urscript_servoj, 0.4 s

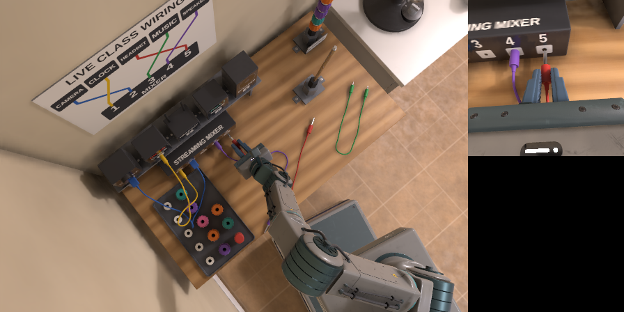R joints -49 55 -30 115 1 -37 -151, 640 222 31, 80 17 -58, 21 -98 1, 14. Torso joints 484. Camera 456 333 1206, 13 -7 -99, -45 -89 0
servoj([-0.8600, 0.9672, -0.5200, 2.0068, 0.0138, -0.6423, -2.6296])
rq_move(224)
set_torso([0.484])

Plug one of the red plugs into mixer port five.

servoj([-0.8505, 0.9721, -0.5192, 1.9825, 0.0049, -0.6262, -2.6254])
rq_move(255)
